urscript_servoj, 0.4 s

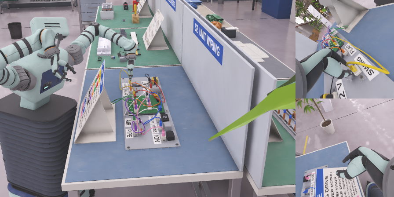R joints 148 95 -87 123 136 -121 -146, 494 -267 1125, 71 38 -60, 0 -85 -53, 17, tips 13 19 104, 13 60 105, 6 36 62. L joints 100 124 -99 115 154 -60 -52, 409 415 857, 1 0 -100, -51 86 -1, 7, tips 12 -24 105, 13 -52 106, 6 -37 53. Torso joints 119. Base. Camera 1404 -1397 1660, -40 82 -42, 90 43 -2
servoj([2.5780, 1.6516, -1.5252, 2.1491, 2.3776, -2.1053, -2.5542]) # right
rq_move(202) # right
set_thumb([0.013, 0.019, 0.104]) # right
set_index([0.013, 0.060, 0.105]) # right
set_middle([0.006, 0.036, 0.062]) # right
servoj([1.7521, 2.1611, -1.7323, 2.0118, 2.6909, -1.0555, -0.9014]) # left
rq_move(231) # left
set_thumb([0.012, -0.024, 0.105]) # left
set_index([0.013, -0.052, 0.106]) # left
set_middle([0.006, -0.037, 0.053]) # left
set_torso([0.119])
set_base([0.000, 0.000, 0.0000])

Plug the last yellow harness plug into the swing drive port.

servoj([2.5756, 1.6514, -1.5257, 2.1499, 2.3753, -2.1028, -2.5549]) # right
rq_move(201) # right
set_thumb([0.013, 0.018, 0.104]) # right
set_middle([0.006, 0.037, 0.061]) # right
servoj([1.7878, 2.2480, -1.4226, 2.0530, 2.6384, -1.2319, -0.5655]) # left
rq_move(201) # left
set_thumb([0.013, -0.018, 0.105]) # left
set_index([0.013, -0.060, 0.105]) # left
set_middle([0.006, -0.037, 0.060]) # left
